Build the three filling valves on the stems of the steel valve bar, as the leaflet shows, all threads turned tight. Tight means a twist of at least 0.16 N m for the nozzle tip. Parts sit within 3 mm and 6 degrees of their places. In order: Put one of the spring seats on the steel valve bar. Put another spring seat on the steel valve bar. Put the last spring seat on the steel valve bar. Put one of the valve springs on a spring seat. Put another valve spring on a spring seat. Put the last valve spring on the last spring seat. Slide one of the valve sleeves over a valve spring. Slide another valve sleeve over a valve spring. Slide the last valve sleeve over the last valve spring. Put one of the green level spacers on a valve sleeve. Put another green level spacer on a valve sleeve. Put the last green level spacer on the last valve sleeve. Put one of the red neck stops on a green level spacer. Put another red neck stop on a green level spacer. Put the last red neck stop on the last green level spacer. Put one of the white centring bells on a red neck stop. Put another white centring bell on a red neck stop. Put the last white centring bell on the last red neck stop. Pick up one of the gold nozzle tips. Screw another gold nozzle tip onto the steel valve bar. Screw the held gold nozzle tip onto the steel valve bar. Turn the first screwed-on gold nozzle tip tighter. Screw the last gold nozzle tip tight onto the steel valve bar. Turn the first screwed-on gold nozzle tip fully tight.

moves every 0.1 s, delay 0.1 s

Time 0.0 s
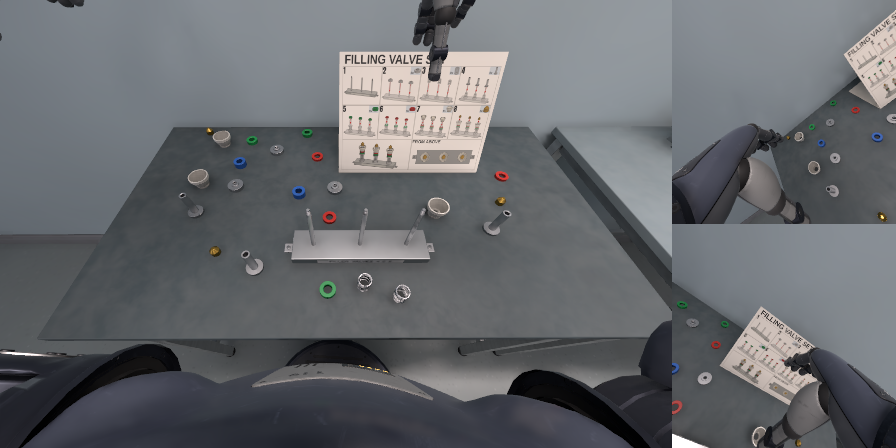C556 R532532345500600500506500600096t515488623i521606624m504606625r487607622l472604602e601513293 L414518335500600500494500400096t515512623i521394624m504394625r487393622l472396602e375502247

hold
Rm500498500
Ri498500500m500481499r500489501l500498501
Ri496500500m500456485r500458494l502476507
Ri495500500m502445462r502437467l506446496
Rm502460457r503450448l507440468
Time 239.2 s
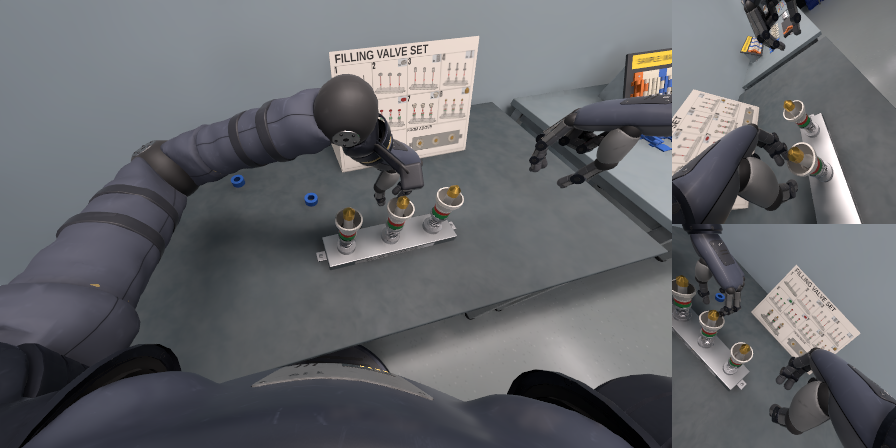C556 R587564319501600500453500588028t515525625i523568626m506568626r490540566l479539559e639544235 L526584323499600500415500448027t515474624i522431625m507433625r490460566l478461559e431565319

R501499498 L509499482500501499500i502503500
L517500472
L526500469499501500500i503505499
L532499472i505508499
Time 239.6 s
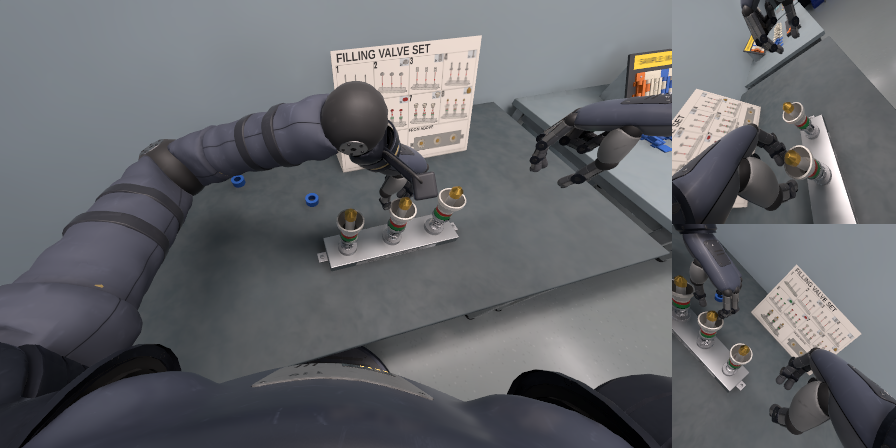C556 R588564319501600500453501588028t515526624i523568626m506568626r490540566l479539559e639544233 L530584318500600501416501446030t515474624i522425627m506432625r490460566l478461559e434564318

L524498493i501507499m501503500
L510499519500500500500i499500500
L495501530i499498500
R496500504 L484501528500499499500i499497500
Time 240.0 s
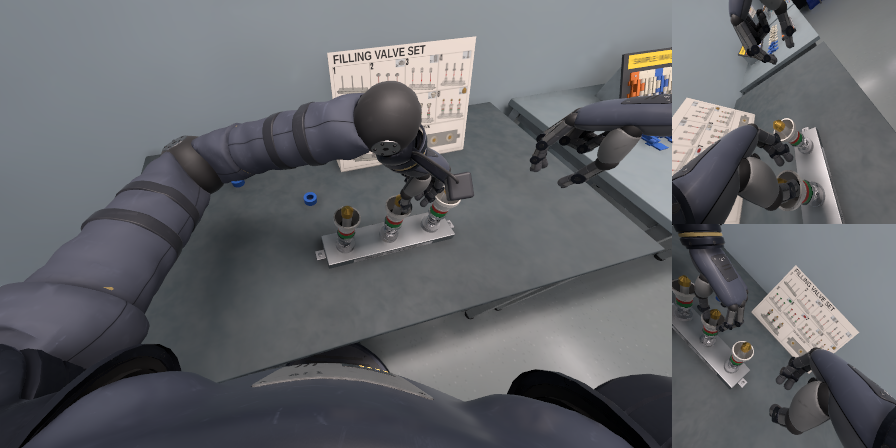C556 R587564319500600500453500588028t515526624i523568626m506568626r490540566l479539559e638545235 L536584321499600500415499447026t521475625i524434625m506433626r490460566l478461559e441564321

L476500520501498499500
L471501514501498500500t486499500
L475501503t480497500
L489501484500499500500t494498500
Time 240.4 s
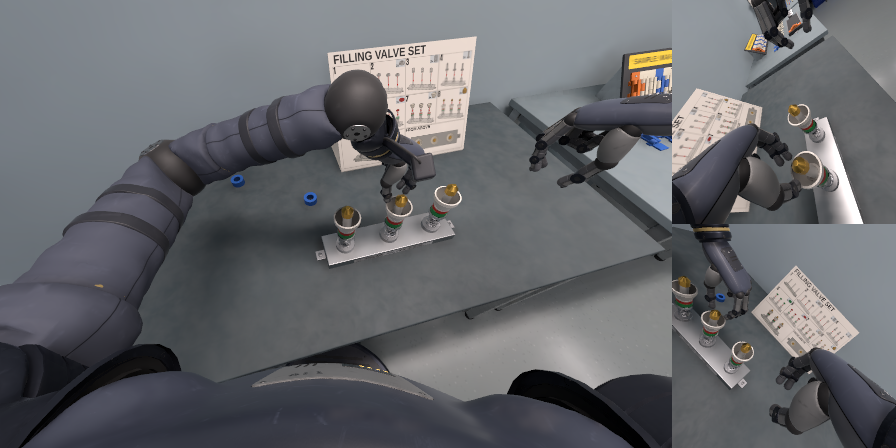C556 R587564319500600501453500588028t515525625i523568626m506568626r490540566l479539559e638544236 L528584327500600500417500444027t517475624i524433625m506433626r490460566l478461559e433565321

L505500473t499499500
R504500497 L518499470t502500500
R503500497 L527500471499501500500i502504500
L528500481i503511499
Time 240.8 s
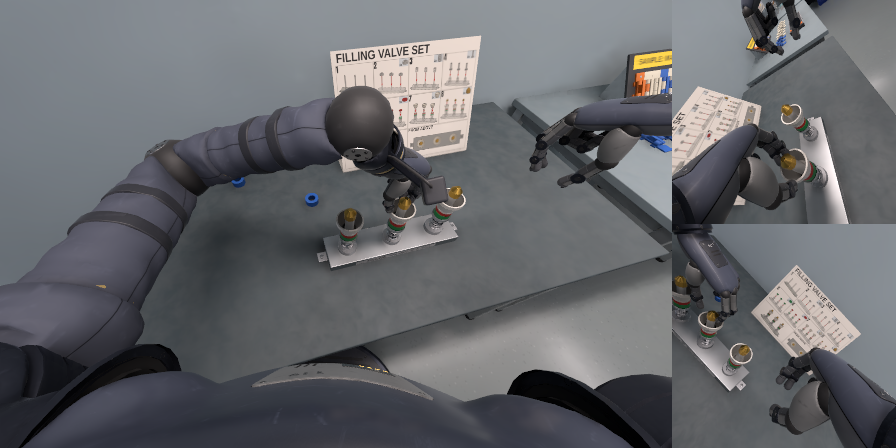C556 R587564319501600500453500588028t515525625i523568626m506568626r490540566l479539559e639544234 L530584317500600501419501442030t514473624i523427626m505430626r490460566l478461559e436565319

L520499500i501504500m501505498
L507499522500499500500i500501500e502495501
L494500529i499499500e491497500
L485501525e484501499
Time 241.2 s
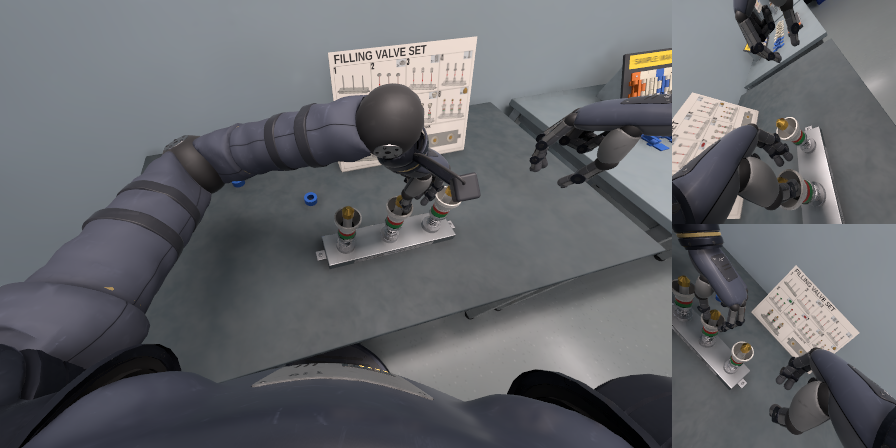C556 R587564319500600501453500588028t515525625i523568626m506568626r490540566l479539559e638545236 L537584321499600500419500442026t518474625i524434625m506433625r490460566l478461559e442564321

R499500500 L476501519500498500500t493498500i500499500e476503498
L470501514t488498500e472503497
L475501502501498500500t485497500e478500498
L490501484t494498499e496501499
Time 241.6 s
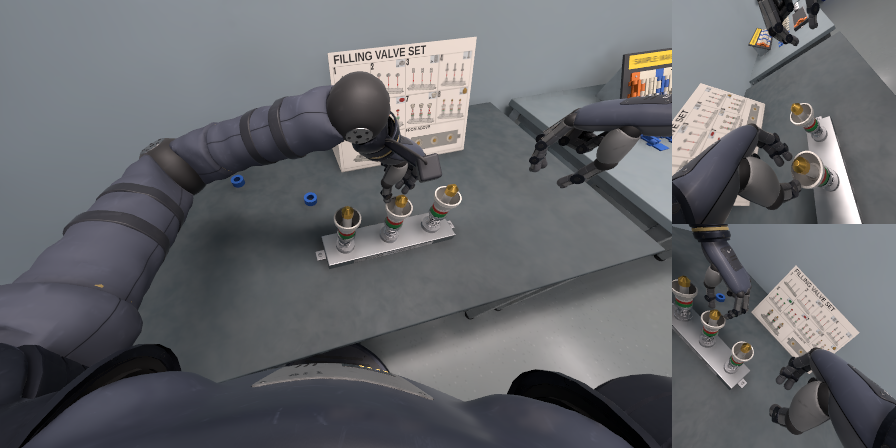C556 R587564319500600501453500588028t515525625i523568626m506568626r490540566l479539559e638545235 L527584326500600500420500440026t517475625i524433625m506433625r490460566l478461559e434564321

L508499482t498499500e511500501
L520498488e518496503
L518499491e516498502
Lt501495499i500504499m500501500e506499501
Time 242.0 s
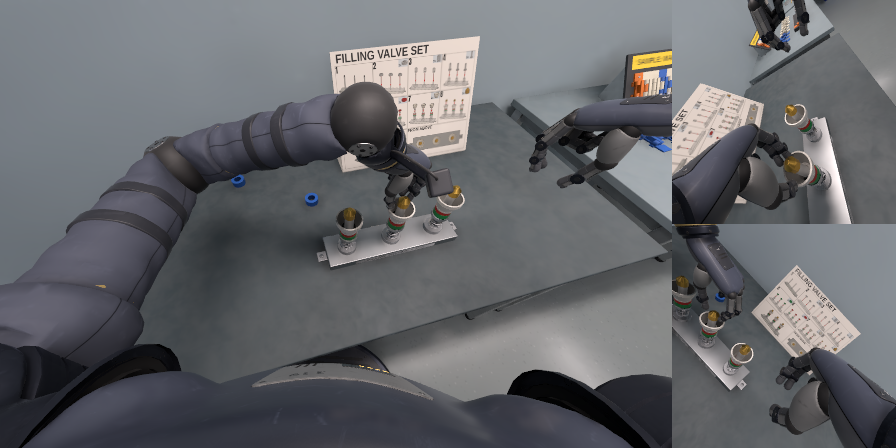C556 R587564319500600500453500588028t515525624i523568626m506568626r490540566l479539559e638544235 L531584320500600501420500440026t514473625i524432626m506433625r490460566l478461559e437564321

Lt502490498i499506499m500504499r500500497l501499498
Lt501500500i500501500m500501500r500500501l500500501
Lm500500501r500500501l500500501
Lt500498500i500501500m500502500
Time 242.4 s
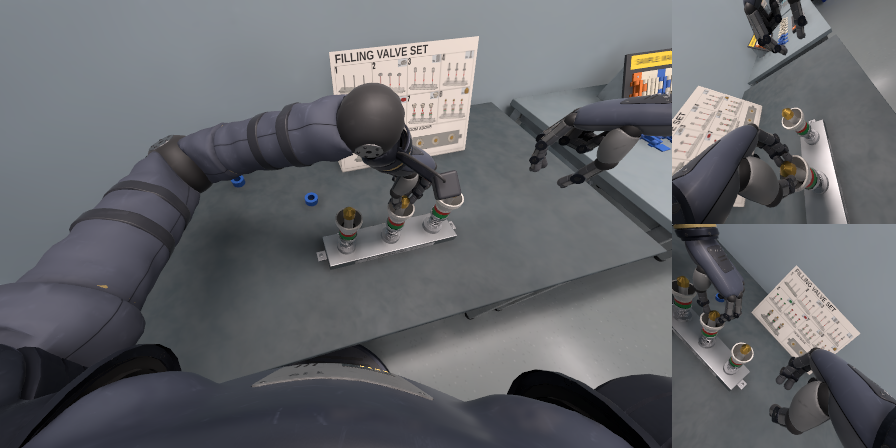C556 R587564319501600500453500588028t515526625i523568626m506568626r490540566l479539559e639544235 L532584320500600501420500440019t516469624i523435625m506434625r490460565l479461559e438563321

R501500499 Lt501483495i499508498m500508497r500500498l500500498
L500501500t503471489i498514495m500513494r500500497l501500497
Lr500500497
Lt502476490m499512495r500500497l501499497
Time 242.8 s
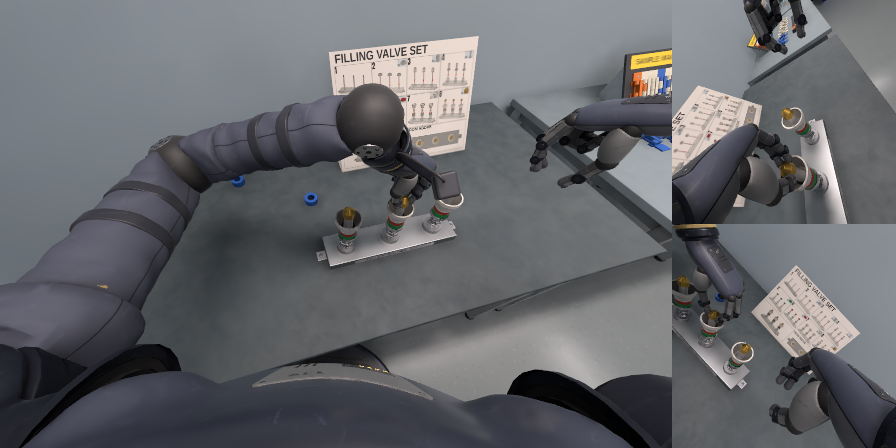C556 R587564319501600500453500588028t515525625i523568626m506568626r490540566l479539559e638545235 L532584320500600501420500440014t516466623i523438624m506436624r490460564l479461557e437563321

Lr500500497
Lt502476490i499512496r500500497l500500498
Lt503473488i498513496m500513495r500500497l500500498
L500500501500504500500i498513496l500500498
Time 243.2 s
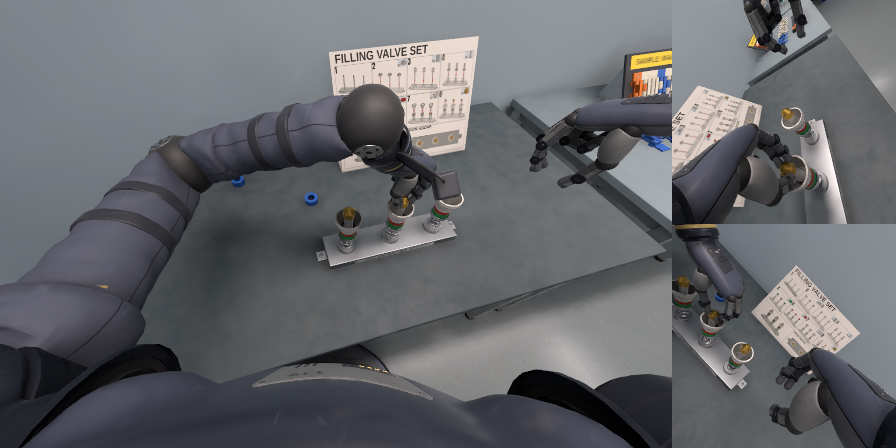C556 R587564319501600500453500588028t515525624i523568626m506568626r490540566l479539559e638545235 L532584320500600501420500440013t516465623i524438624m505437624r490460560l479460554e437563321

L500500501500511500500t502473488r500499497l500499498
L500501501500516500500m500513494l500499498
L500501500499517500500
L500501500499517500500r499499499l500499499
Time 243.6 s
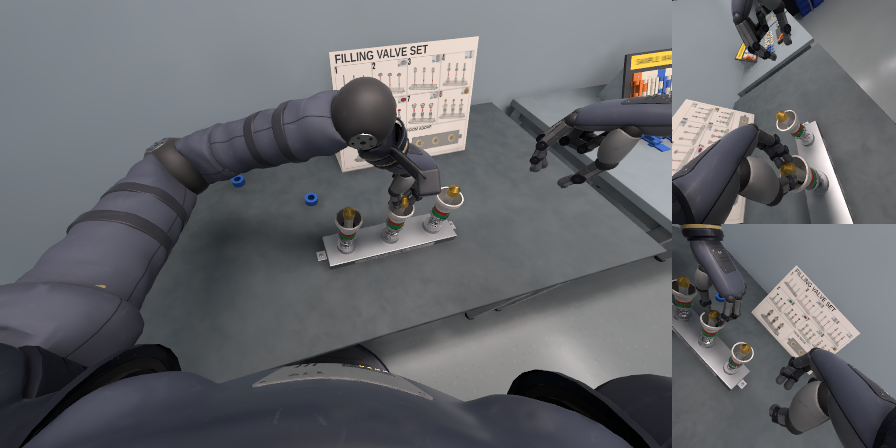C556 R587564319501600500453500588028t515525624i523568626m506568626r490540566l479539559e638545235 L532584321500600500410500457013t519465623i523437625m506438624r491459557l479459552e435564320

L500501500500518500500
L500501500500518500500t497473488i499514495m500511495r499499499
L500502499500518500500
L500502499500518500500
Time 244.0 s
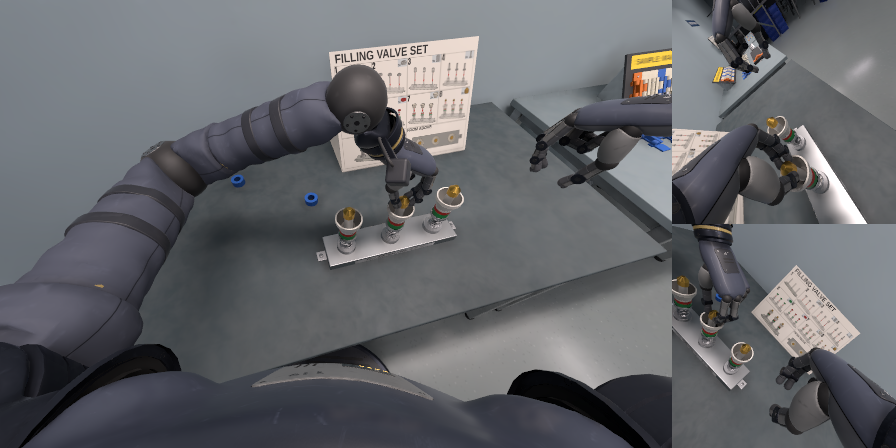C556 R587564319501600500453500588028t515525625i523568626m506568626r490540566l479539559e638545235 L531584321500600500402500479012t522465623i523437625m506439624r490458556l478458551e434565320

L500502499500518500500t492474488i498515494m500509496r500499499
L500502498499518500500
L500502498499518500500t489475488
L500502499500518501500
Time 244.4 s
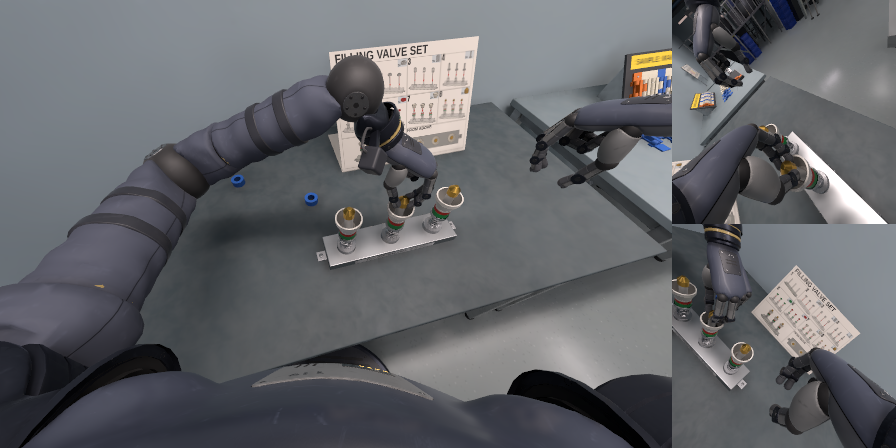C556 R587564319501600500453500588028t515525625i523568626m506568626r490540566l479539559e638545235 L531584321500600500400500505010t524464623i525437625m505440624r490457556l478458551e434566320

L500502499500519501500t487475489m501509496
L500502499499519501500
L500502499499518501500
L500503499499518500500t485476488i497515495
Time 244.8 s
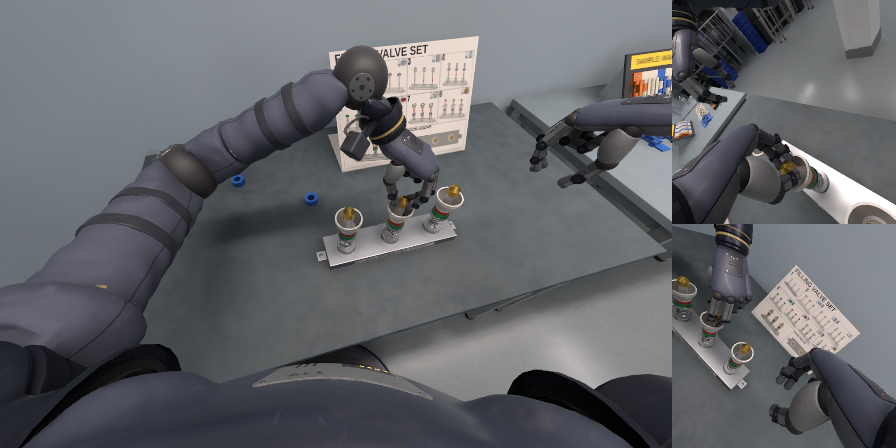C556 R587564319501600500453500588028t515525625i523568626m506568626r490540566l479539559e638545235 L531584321500600501405500530010t524464623i525437625m505440623r490457556l478458551e437567320

L500503498500519500500
L500502497500515501500
Lt489474488i497517494m501507497
hold
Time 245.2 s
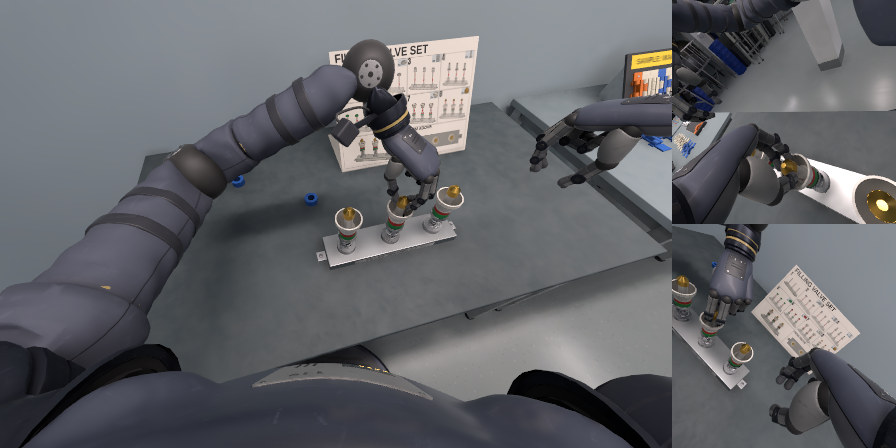C556 R587564319501600500453500588028t515525625i523568626m506568626r490540566l479539559e638545235 L531584322501600501413501550011t519465623i524436625m505441623r490457556l478458551e441567320

L499502497500502501500
hold
Lt488474487m501506498
L500502496499499501500t495487495i499509497m501503499
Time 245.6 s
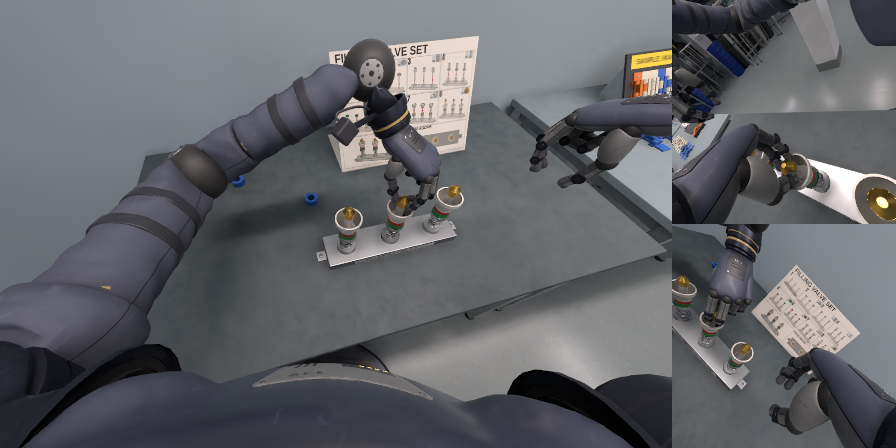C556 R587564319501600500453500588028t515526625i523568626m506568626r490540566l479539559e638545235 L531584322501600501414501551011t519465623i524436625m505441623r490457556l478458551e441567320

L500502496499495501500t500499500i500500501m500500499
L501502496500492501500t500501500i500498500m500498500
L500501496500489501500t499502500i500497500m500496500
L500500497500486501500t499503500i500496500m500495501
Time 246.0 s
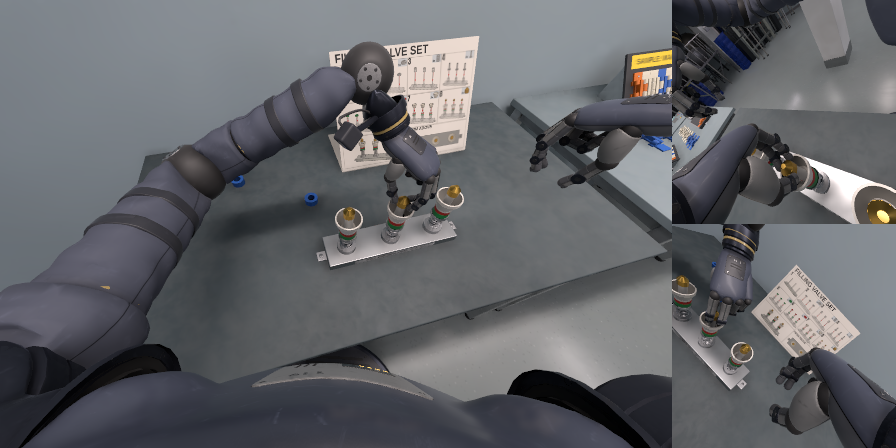C556 R587564319501600500453500588028t515526625i523568626m506568626r490540566l479539559e638545235 L532584321501600500408500540016t519469624i524434625m505440623r490457556l478458551e440567320

L500500498500484501500i500498500
L500500499500482500500i500501500m500497501e490496500
L499499500500481500500t500500499i500501500m500499500
L499499500500481500500i500501500m500501500
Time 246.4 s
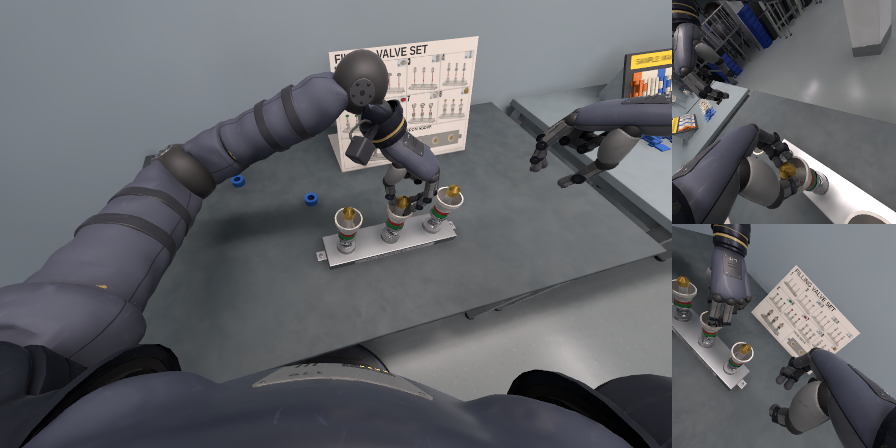C556 R587564319501600500453500588028t515525624i523568626m506568626r490540566l479539559e638545235 L532585321500600500401500515021t519470624i524433625m505436624r490457556l478458551e436566320

L500500500500481500500
L500499500500481500500m500501500
L500499499500480500500
L500499499500480500500
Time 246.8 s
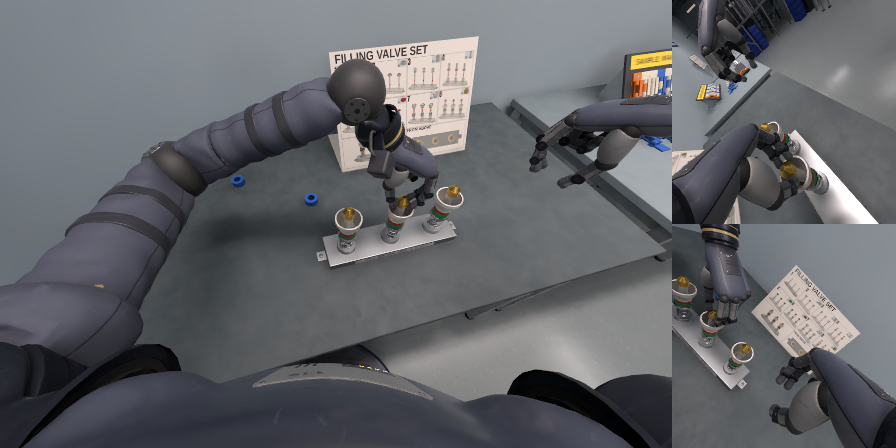C556 R587564319501600500453500588028t515525625i523568626m506568626r490540566l479539559e638545235 L532584321500600500401500490020t519471623i524433625m505437623r490457556l478458551e434565320

L500500500501481500500
L500499500501481500500t500502501m500499500r500500501l500500501
L500499500500481500500
L500499500500481500500t497499500i499502499m501499501r500502510l501503508
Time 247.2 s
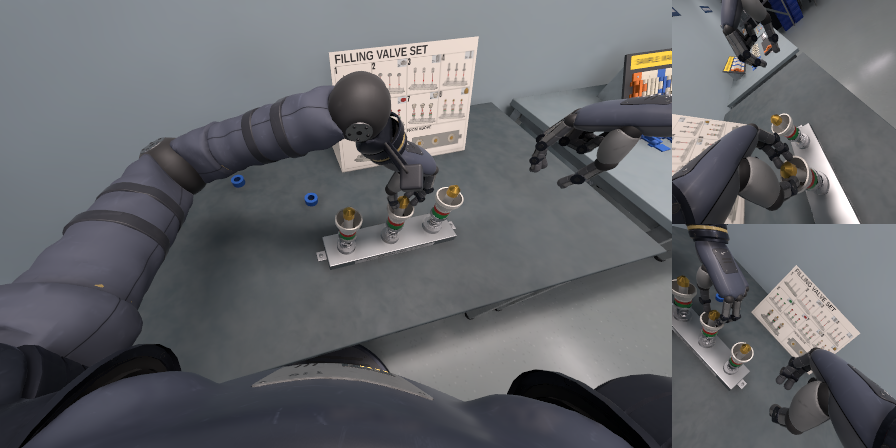C556 R587564319501600500453500588028t515525625i523568626m506568626r490540566l479539559e638545235 L532584321500600500409500458022t519472624i524433625m505436623r490458557l478458552e434564320

L500500499500481500500t498486496i498508498m501505499r500502507l501502506
L500500499500485500500t497497501i500504501m501502502r500501507l501501506
L499500499500493500500t498505501m501502501
Lt500494498i500501499m500502499r500500501l500500501
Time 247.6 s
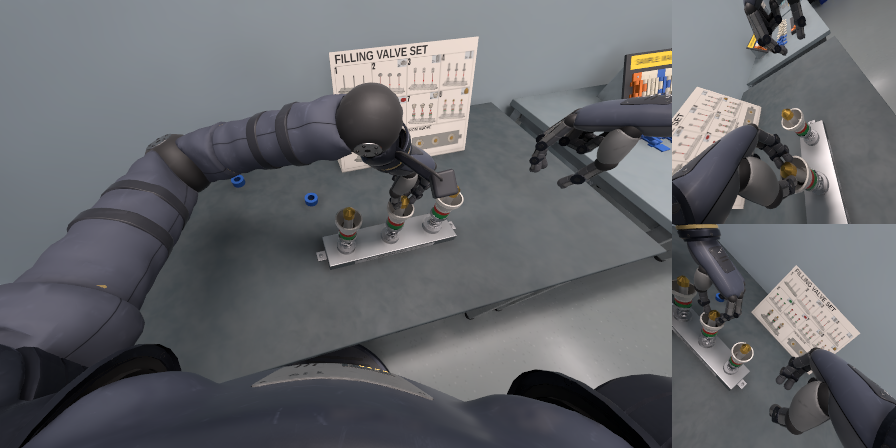C556 R587564319501600500453500588028t515525625i523568626m506568626r490540566l479539559e638545235 L532584321500600500420500440018t515470624i524437626m506437625r490460565l479461559e437563321

Lt502481493i498507496m500508496r500500497l500500497
Lt503472489i498511495m499512494l501500497
Lt502480493i498509497m500509496r500500497
L500500500500504500500t502480493i498510497m500511496r500500497l501499498
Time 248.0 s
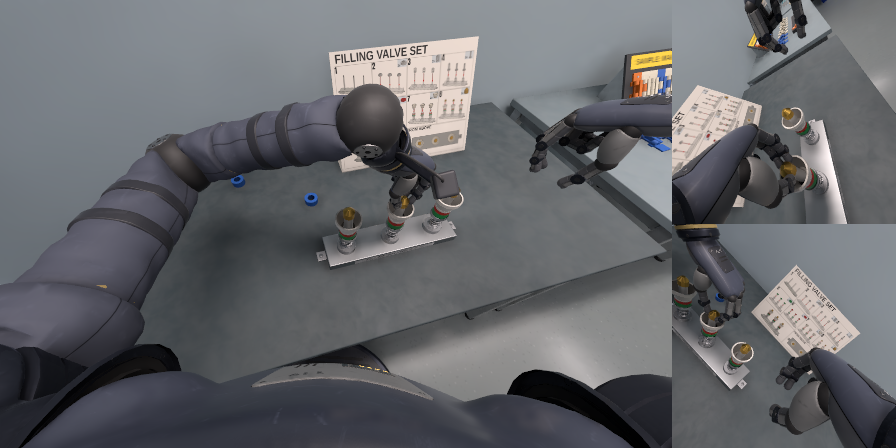C556 R587564319501600500453500588028t515525625i523568626m506568626r490540566l479539559e638545235 L532584320500600500420500440013t515466623i524437624m506438624r490460562l479461556e437563321

L500500500500511500500t502479492i498511497m500511495l500500498
L500500500500516500500r500500497l500500498
L500501499500517500500r500499497l500500498
L500501499500517500500t500477491i498513496m500511495l500499498
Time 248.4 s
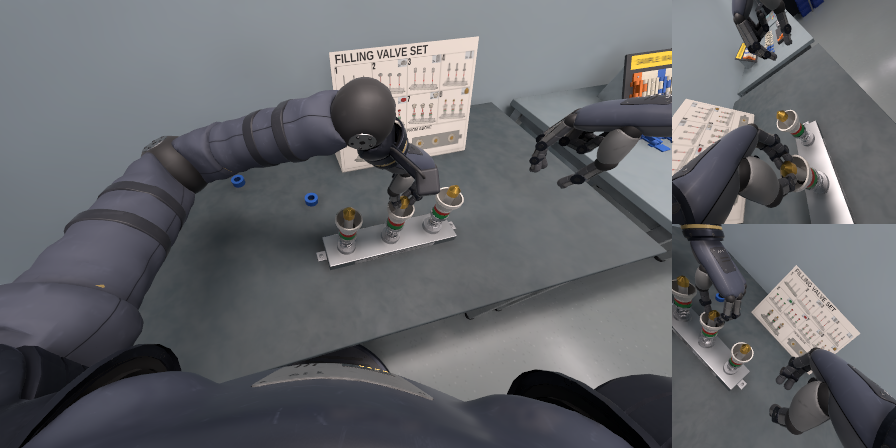C556 R587564319501600500453500588028t515525625i523568626m506568626r490540566l479539559e638545235 L531584321500600501411500455013t518466623i523437625m506439624r490460560l479460554e435563320

L500501499499518500500t499475489i498514495m500512494r500499498l500499498
L500501498499518500500t497475489r500499498
L500501498500518500500i498515494m500511495l500499499
L501501498500518500500
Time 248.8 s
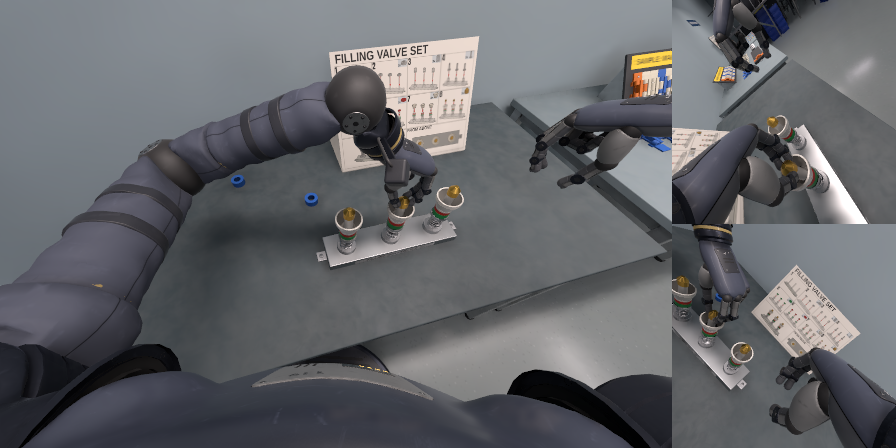C556 R587564319501600500453500588028t515525625i523568626m506568626r490540566l479539559e638545235 L531584321500600500402500479012t521465623i523436625m505440624r490458557l478459552e433565320

L501501497500518500500t492476489r499499499l500499499
L500501497499519500500
L500501497499519500500t489476490
L500502496500519501500
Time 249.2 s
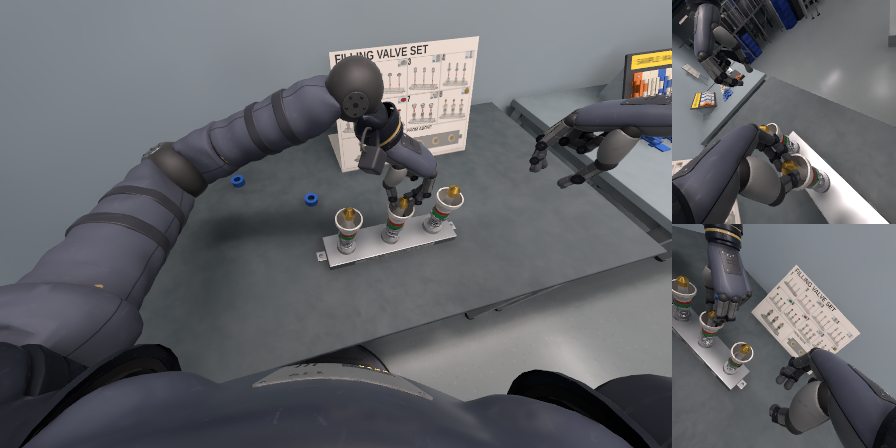C556 R587564319501600500453500588028t515525625i523568626m506568626r490540566l479539559e638545235 L531584321500600500400500505010t525464622i523436625m505442623r490457556l478458551e434566320

L500502496500519501500t485477489i499517494m501507496
L500502496499519501500
L499502496499519500500t482477489
L499502496500519501500
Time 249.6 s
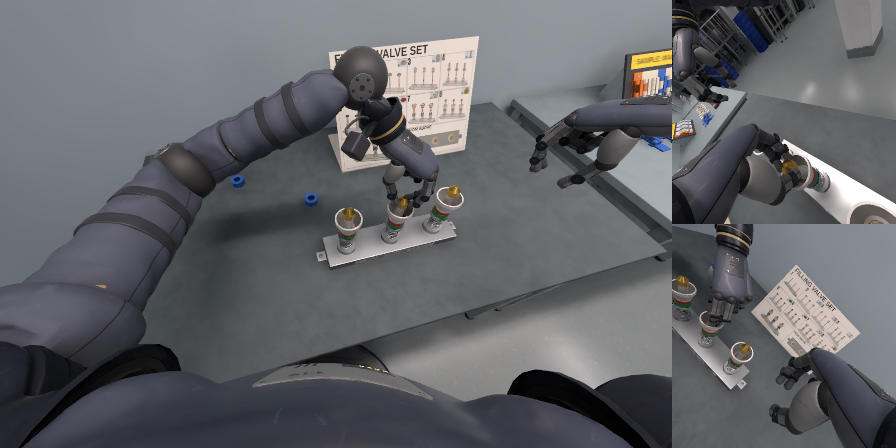C556 R587564319501600500453500588028t515525625i523568626m506568626r490540566l479539559e638545235 L531584322501600501406500533010t526464622i524435625m505443623r489457556l478458551e437566320

L499502496500519501500
L499502495499516501500t489477489m500505498e509497501
L497501495499509501500t503483494i498520494m500505499
R496498499 L493500497t513488496i498514496m499508497
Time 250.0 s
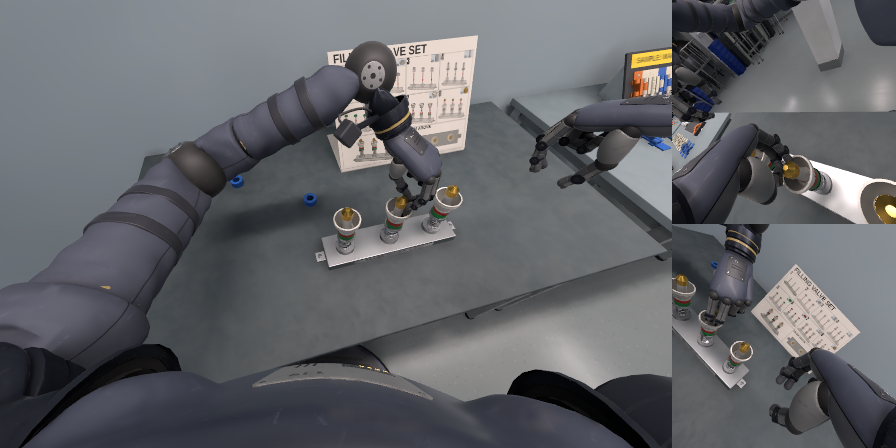C556 R587564319500600500453500588028t515525625i523568626m506568626r490540566l479539559e637545235 L532585321501600500414500551000t503450616i523440624m506444622r489457556l478458551e440566320

Lm499510496
L493502501t514490497i497512496m499513495
L494500501i498513495m500514494
L494496500t513489496i498514495m500515493
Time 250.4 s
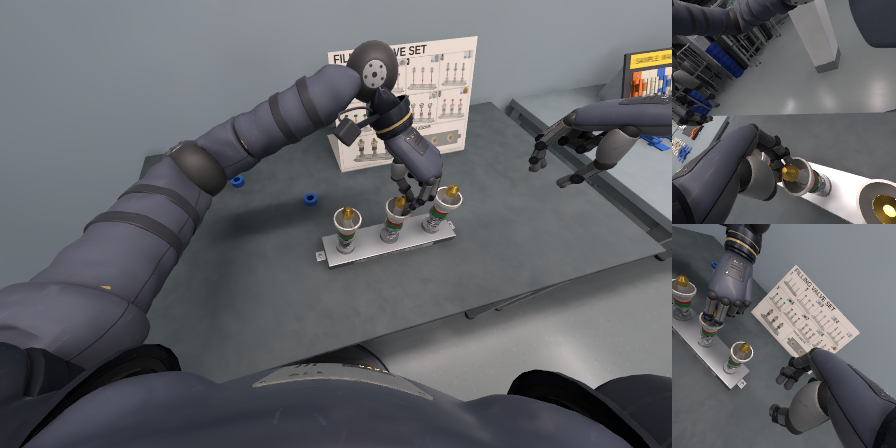C556 R587564319500600500453500588028t515525625i523568626m506568626r490540566l479539559e638544235 L532584321501600500414501552000t504447616i524442624m506442625r489457556l478458551e441565321

L495492500t513488495i497515494m499516492
L494488500
R497498499 L494485500t512488495i497515494
R498499499 L495486501t509489495
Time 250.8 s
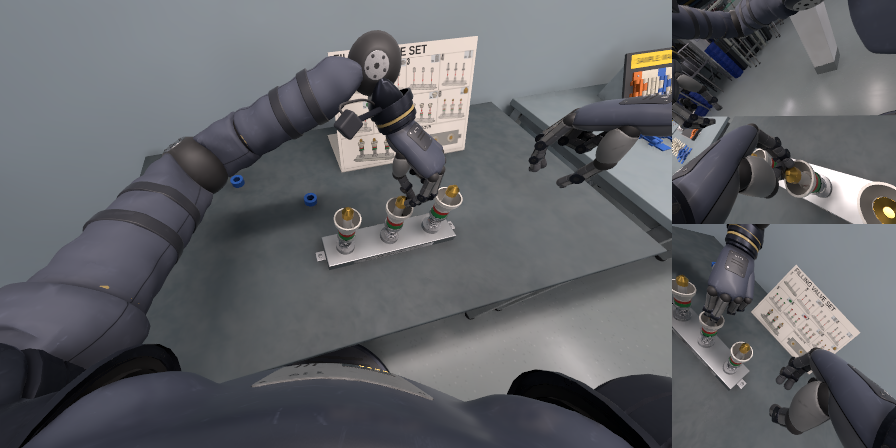C556 R587564319500600500453500588028t515525625i523568626m506568626r490540566l479539559e638544235 L532581320500600500415500552000t509446617i522448623m510443625r489457556l478458551e442564321

L498490502500497501500t508492496i499505498m495513493r500500501l500501501
L500493501500494501500t507506502i501491503m496505496r500500503l501502502
L501496500500491500500t504522506i503480505m498495499r501502508l501501504
L500498499500488500500t503526506i502483504m500490499r500501506l501501505
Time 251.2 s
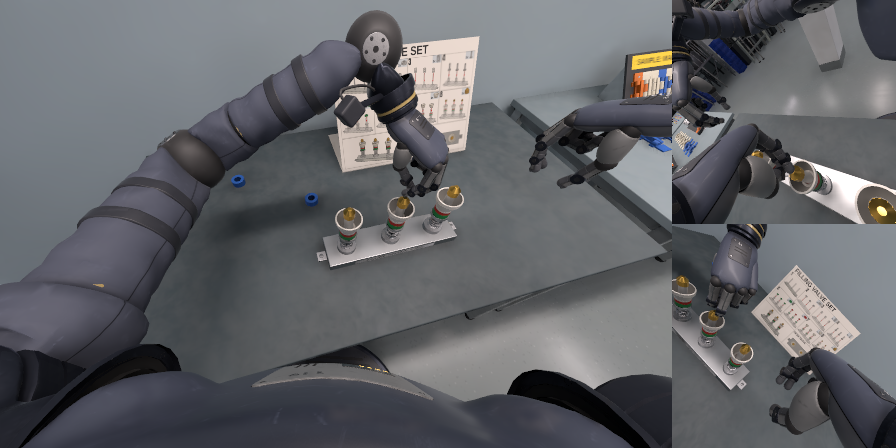C556 R587564319501600500453500588028t515526625i523568626m506568626r490540566l479539559e638545235 L532577321500600500412500547000t510449618i522451621m507442625r490458558l478459552e442561321

L499499499500485500500t503522506i501485503r500501503
L499500500501484500500r500500502
L500500500501483500500t502504501r500500502l500500502
L500500500500481500500r500500502
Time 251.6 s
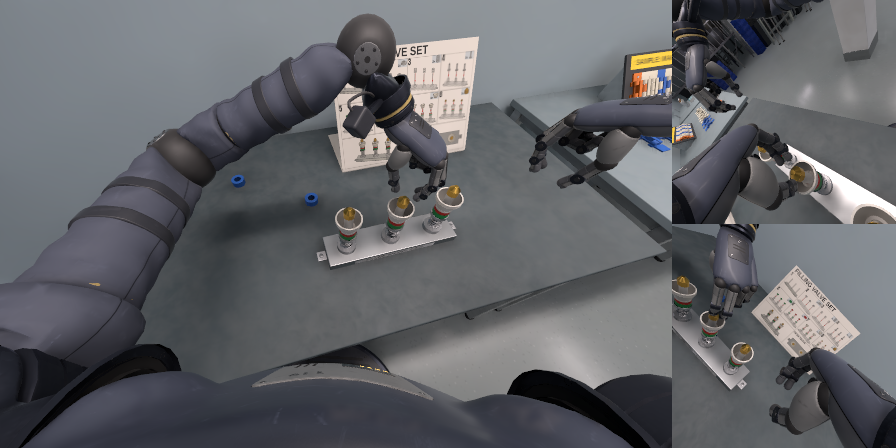C556 R587564319501600500453500588028t515525625i523568626m506568626r490540566l479539559e639545235 L532577321500600500403499526026t514473625i524433625m507432625r490459564l479460557e439561321

L500501500500481500500r500500502l500500502
L500501499500481499500r500501501
L499503500500481499500
L499505500500481500500l501501501
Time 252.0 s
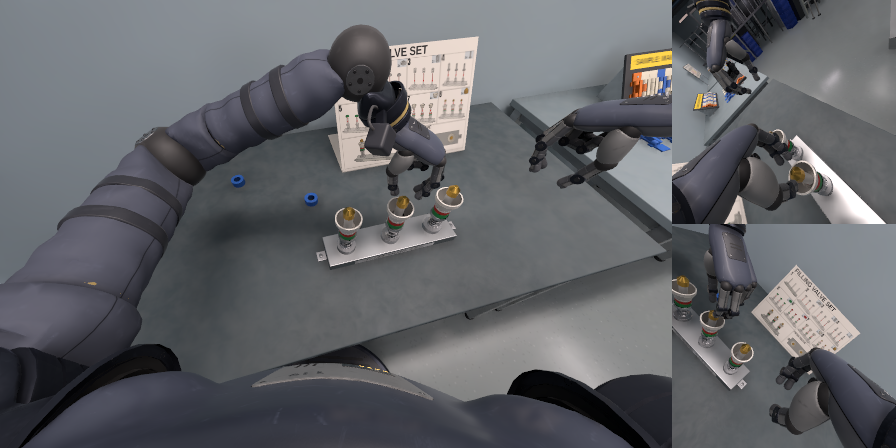C556 R587564319501600500453500588028t515526625i523568626m506568626r490540566l479539559e638545235 L532577321500600500400500497027t515474624i524432625m507432625r490460566l478460559e435560321

L500507500500481500500
L500509500500481500500
L500510499500480500500e501498500
L500509499500480500500e501495501
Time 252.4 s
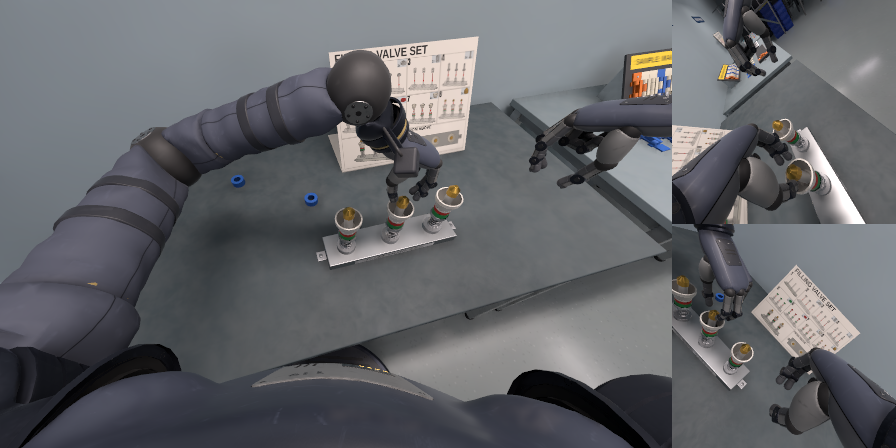C556 R587564319501600500453500588028t515525625i523568626m506568626r490540566l479539559e638545235 L532581321500600500407500464027t515474624i524432625m507432625r490460566l479461560e433560321

L500508500500481500500t501497500i500501500m499501500e504497501
L500506500500481500500t501492498i500504499m499503499r500500499l500500498e506499501
R500499500 L500503499500485500500t500495500i500505500m500504500r500499500l500500499e506498501
L500501498t500497500i500504500m500504500l500500501
